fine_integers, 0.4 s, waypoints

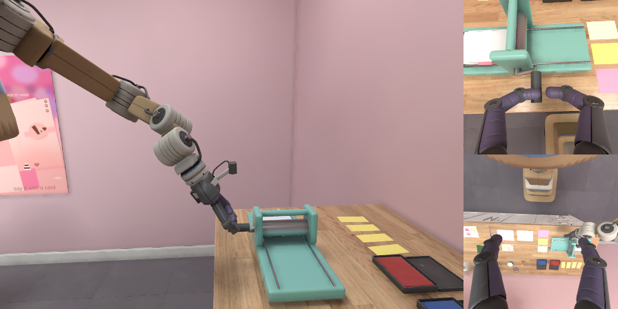R 283 27 542, 0 0 -100, 0 100 0, 126, tips 0 -74 146, 0 74 147. L 485 270 96, 57 0 -82, 0 -100 0, 7, tips 0 15 126, 0 -8 124. Camera 448 -283 376, 5 98 -19, 100 -5 -2
28310,2709,54157,0,-31393,40,12610,0,-7437,14613,0,7361,14675,48544,26973,9583,29965,45,9410,658,0,1528,12641,0,-790,12448

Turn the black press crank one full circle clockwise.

28291,2742,54175,4,-31396,41,12610,0,-7436,14613,0,7361,14675,48464,25392,5509,29957,47,9415,2719,0,1964,13013,0,-2596,13352
